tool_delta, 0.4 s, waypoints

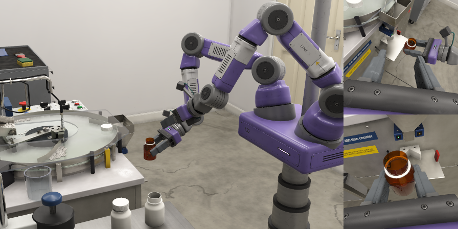R -74 718 1568, -78 45 -43, -48 0 88, 47. L 5 545 1430, -61 59 53, 66 0 75, 56. Camera 1565, 0 34 94, 100 -1 0

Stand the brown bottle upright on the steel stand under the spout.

R468526531497500501491 L480480436500500500504
